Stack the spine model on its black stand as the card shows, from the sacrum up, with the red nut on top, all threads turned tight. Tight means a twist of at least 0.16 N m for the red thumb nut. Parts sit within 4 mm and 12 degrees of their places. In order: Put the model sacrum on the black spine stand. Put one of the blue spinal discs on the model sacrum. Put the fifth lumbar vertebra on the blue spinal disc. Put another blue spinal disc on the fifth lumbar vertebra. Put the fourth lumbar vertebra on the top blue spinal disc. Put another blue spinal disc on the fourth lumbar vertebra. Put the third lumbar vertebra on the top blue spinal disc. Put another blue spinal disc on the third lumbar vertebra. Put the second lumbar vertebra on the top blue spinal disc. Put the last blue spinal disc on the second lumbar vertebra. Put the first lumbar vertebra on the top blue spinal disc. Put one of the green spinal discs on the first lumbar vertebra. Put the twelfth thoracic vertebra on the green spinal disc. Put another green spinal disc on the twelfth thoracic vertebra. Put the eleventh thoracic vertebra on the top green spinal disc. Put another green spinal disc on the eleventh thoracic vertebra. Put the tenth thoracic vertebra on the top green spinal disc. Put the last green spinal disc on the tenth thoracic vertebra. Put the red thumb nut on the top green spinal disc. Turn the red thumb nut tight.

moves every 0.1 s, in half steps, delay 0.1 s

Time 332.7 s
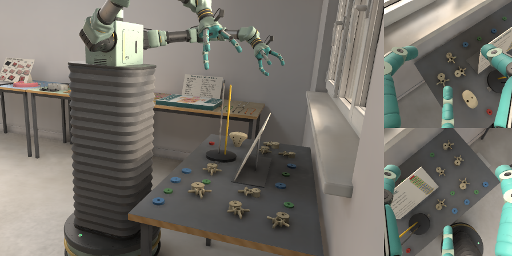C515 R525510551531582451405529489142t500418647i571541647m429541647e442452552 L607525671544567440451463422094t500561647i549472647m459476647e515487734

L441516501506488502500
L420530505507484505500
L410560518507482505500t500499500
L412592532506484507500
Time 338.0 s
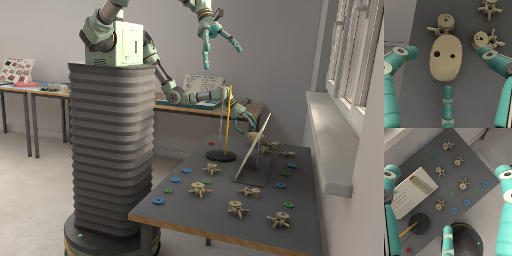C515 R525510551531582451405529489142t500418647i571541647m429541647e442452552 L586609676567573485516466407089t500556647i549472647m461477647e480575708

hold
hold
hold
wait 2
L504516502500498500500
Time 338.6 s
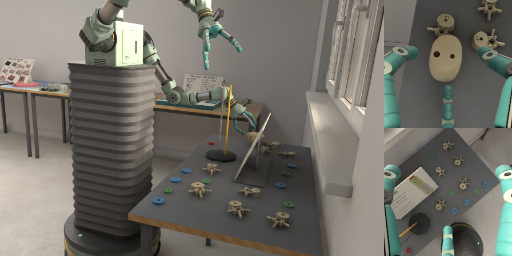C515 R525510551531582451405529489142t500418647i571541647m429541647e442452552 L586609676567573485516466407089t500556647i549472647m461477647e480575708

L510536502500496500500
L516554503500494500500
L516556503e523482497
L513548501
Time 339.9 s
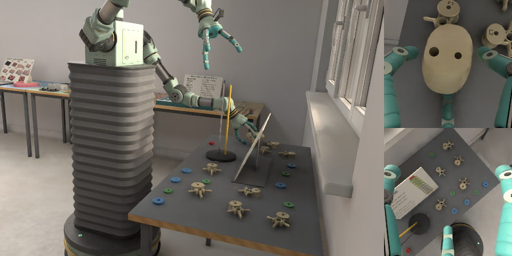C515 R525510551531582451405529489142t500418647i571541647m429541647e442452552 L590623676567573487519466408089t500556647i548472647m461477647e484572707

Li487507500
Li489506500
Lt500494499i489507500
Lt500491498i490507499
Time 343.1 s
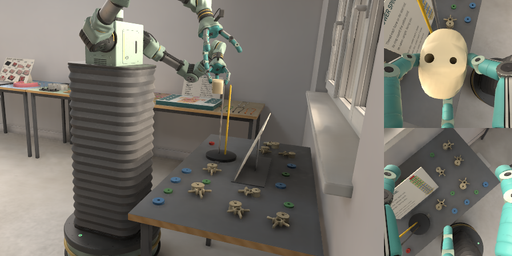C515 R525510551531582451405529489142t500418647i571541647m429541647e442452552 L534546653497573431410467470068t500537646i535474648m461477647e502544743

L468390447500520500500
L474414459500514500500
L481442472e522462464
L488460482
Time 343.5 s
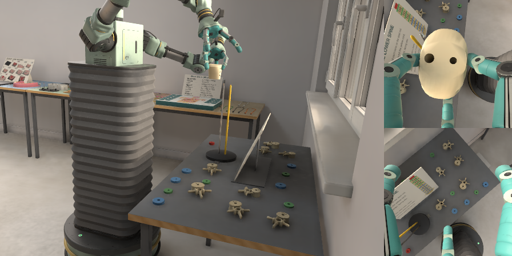C515 R525510551531582451405529489142t500418647i571541647m429541647e442452552 L529529644489573432408467480068t500537646i535474648m461477647e511529735

hold
hold
hold
L496496500
hold
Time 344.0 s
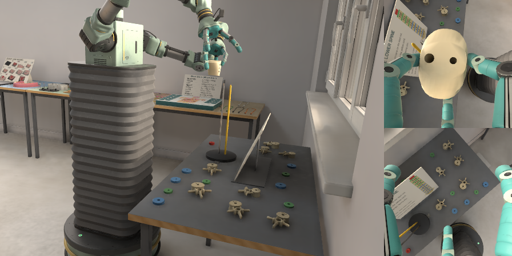C515 R525510551531582451405529489142t500418647i571541647m429541647e442452552 L528525642488573432407467481068t500537646i535474648m461477647e513526732

hold
L512496481
L528496460
L546496433501500498500
L555496417
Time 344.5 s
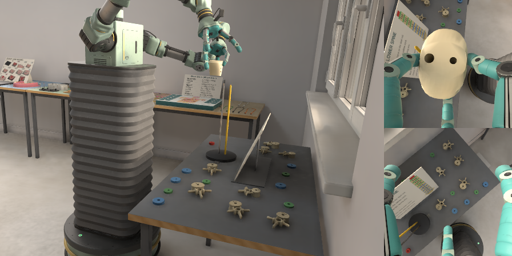C515 R525510551531582451405529489142t500418647i571541647m429541647e442452552 L531525638488573432408467481068t500537646i535474648m461477647e513526729

L552498418502500496500e510486400
L545500430
L530502450500498496500
L520500467
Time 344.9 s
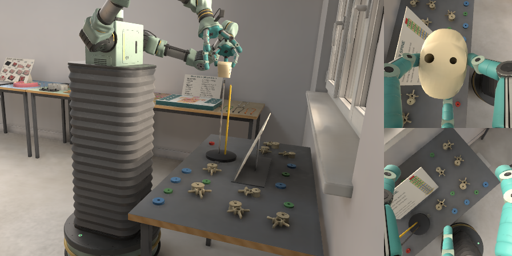C515 R525511551531582452405529489142t500418647i571541647m429541647e442452552 L540526625488573433407468481068t500537646i535474648m461477647e515523714

L511502485
L504504495
L500510500
L499510502
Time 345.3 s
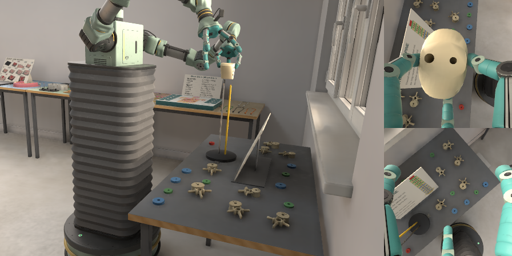C515 R525510551531582451405529489142t500418647i571541647m429541647e442452552 L542527622490573433407469480068t500537646i535474648m461477647e515523709

L497510501
L497508503
L497506503
hold
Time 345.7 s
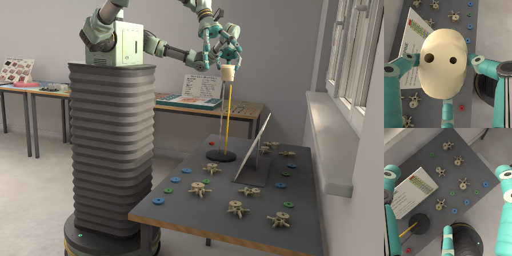C515 R525511551531582451405529489142t500418647i571541647m429541647e442452552 L542529622490573433407469480068t500537646i535474648m461477647e515525709

hold
hold
hold
L499492502
L498486504
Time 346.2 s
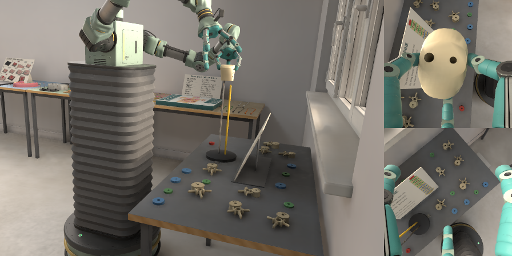C515 R525510551531582451405529489142t500418647i571541647m429541647e442452552 L542529622490573432407469480068t500537646i536474648m461477647e515525710

L497484503
hold
hold
hold
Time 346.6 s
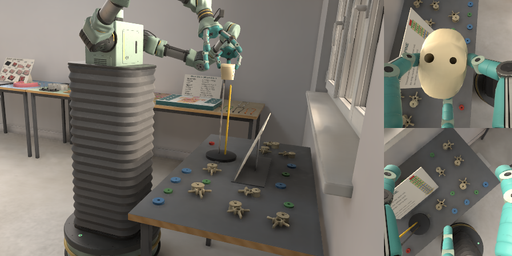C515 R525511551531582451405529489142t500418647i571541647m429541647e442452552 L542528622490573433407469480068t500536646i535474648m461477647e515524710

L497496501
hold
L499496502500500500500
L498496504502498501500
L498496504
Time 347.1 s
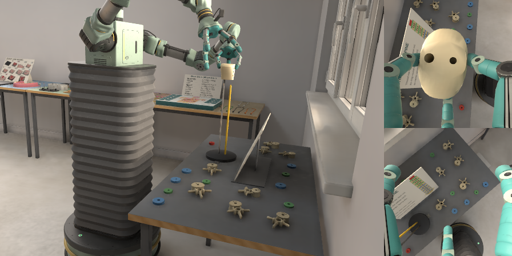C515 R525510551531582451405529489142t500418647i571541647m429541647e442452552 L543528622490573433407469480068t500536646i535474648m461477647e515524710

L498498504
L498500504
L498504504
hold
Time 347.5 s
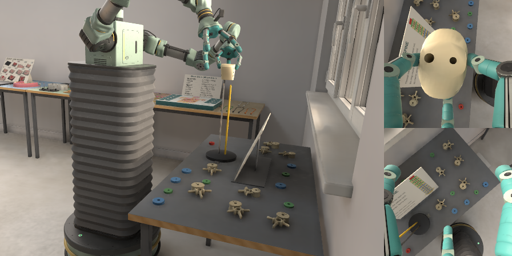C515 R525510551531582451405529489142t500418647i571541647m429541647e442452552 L543528622491574433407469479068t500536646i535474648m461477647e515523710

L499502502
hold
L498498504
hold
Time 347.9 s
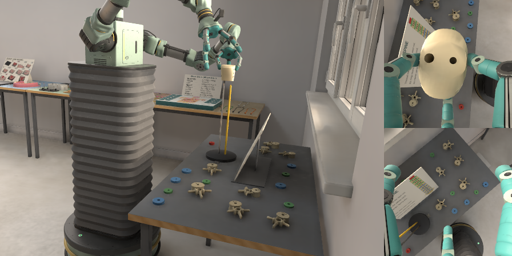C515 R525510551531582451405529489142t500418647i571541647m429541647e442452552 L543529622490574433407469479068t500537646i535474648m461477647e515524710

L494496504
hold
L493498501
L496498500
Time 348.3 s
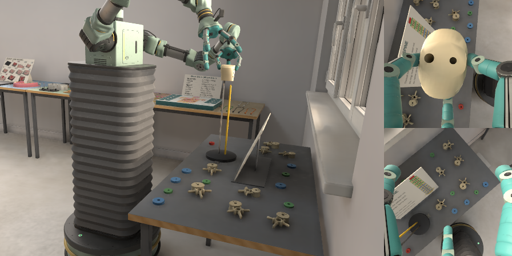C515 R525510551531582451405529489142t500418647i571541647m429541647e442452552 L543529622491574433407469479068t500536646i535474648m461477647e515524710

L496498498
hold
L499496497
hold
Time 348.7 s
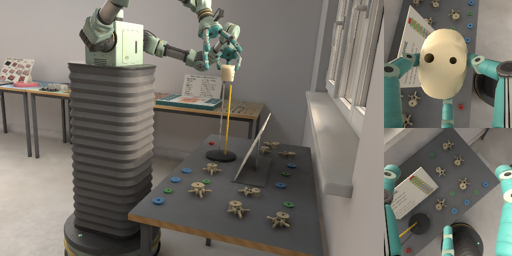C515 R525510551531582451405529489142t500418647i571541647m429541647e442452552 L542529622490574433407469479068t500536646i535474648m461477647e515524710

L500496500
L501496503
hold
L502496505
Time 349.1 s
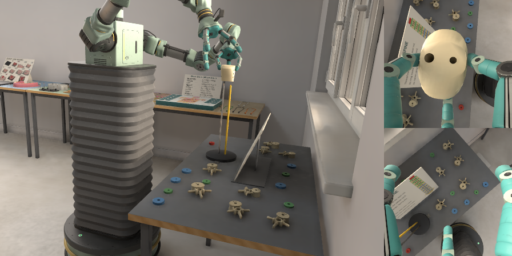C515 R525510551531582451405529489142t500418647i571541647m429541647e442452552 L543529622490574433407469479068t500537646i535473648m461477647e515524709

L499496506
L499496508
L497496507
L495498507
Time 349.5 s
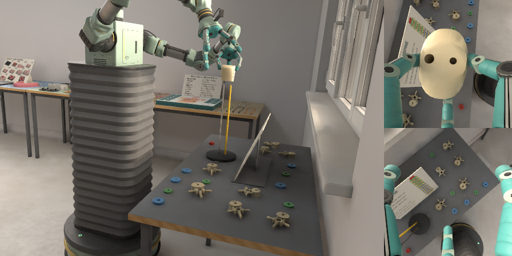C515 R525510551531582451405529489142t500418647i571541647m429541647e442452552 L543529622490574433407469479068t500537646i534473648m461477647e515524710

L494498504
L490498502
L491496501
L492496499
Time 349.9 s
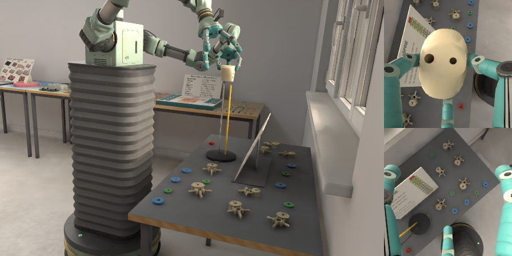C515 R525511551531582451405529489142t500418647i571541647m429541647e442452552 L543529623491574433407469479068t500536646i535473648m461477647e515524710

L495496496
L496496494
L498496495
L502496496
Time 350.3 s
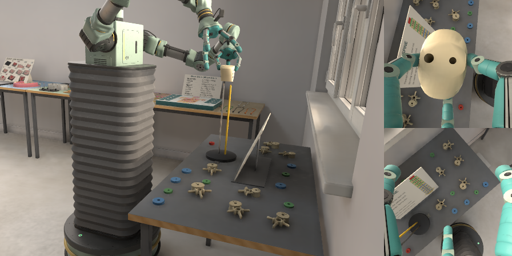C515 R525510551531582451405529489142t500418647i571541647m429541647e442452552 L542529622491574433407469479068t500536646i535473648m461477647e515524710

L504496500
L506496502
L504496506
L503496508
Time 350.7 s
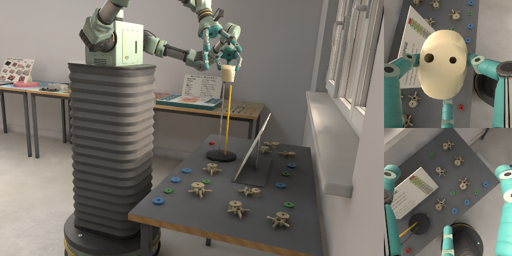C515 R525510551531582451405529489142t500418647i571541647m429541647e442452552 L543529621490574433407469479068t500536646i534473648m461477647e515524709

L502496510
L499498508e498506495
L494498504
L491500501
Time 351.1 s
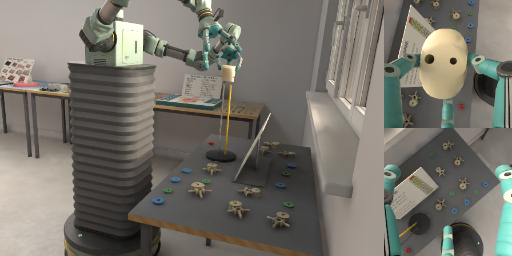C515 R525510551531582451405529489142t500418647i571541647m429541647e442452552 L543529622490574433407469479068t500537646i534473648m461477647e515524710

hold
hold
hold
hold
hold
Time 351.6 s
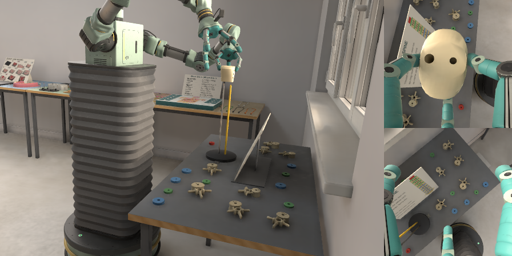C515 R525511551531582451405529489142t500418647i571541647m429541647e442452552 L543530622491574433407469479068t500537646i534473648m461477647e515525709

hold
hold
L498496504
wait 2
L495504502
L495514502
L495524502
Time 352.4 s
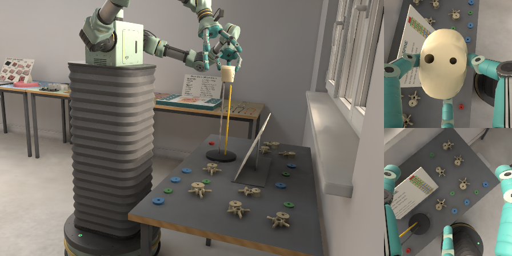C515 R525510551531582451405529489142t500418647i571541647m429541647e442452552 L543530622491574433407469479068t500537646i534473648m461477647e515525710

L497526503
L497522503
L498522504
L497510501
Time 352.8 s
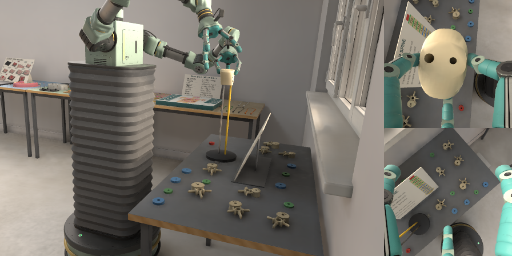C515 R525510551531582451405529489142t500418647i571541647m429541647e442452552 L542535622491574433407469479068t500536646i535474648m461477647e514528710

hold
hold
hold
L497510501501500503500
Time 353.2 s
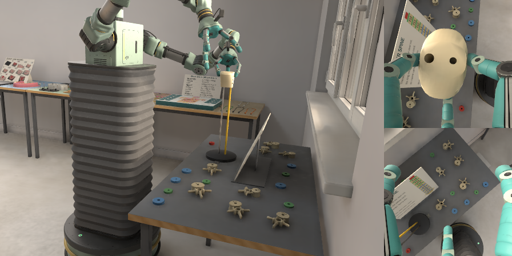C515 R525511551531582451405529489142t500418647i571541647m429541647e442452552 L543536622491574433407469479068t500536646i535474648m461477647e513530710

L499524502
L499538502500498504500
L499540502
L499540502e487534490
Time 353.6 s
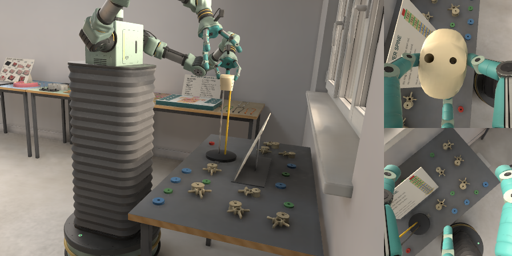C515 R525510551531582451405529489142t500418647i571541647m429541647e442452552 L543541622489574434408468478068t500536646i535474648m461477647e513531710

L497540503500500500500
L497544503
L497552503
L497568501
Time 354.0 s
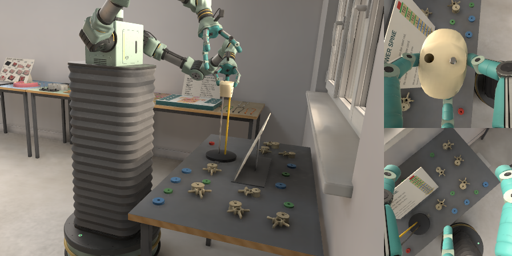C515 R525511551531582451405529489142t500418647i571541647m429541647e442452552 L543548622489574434408467478068t500536646i535474648m461477647e511537710

L497586501
L497600501
L497604501e463562489
L497602501e463558484
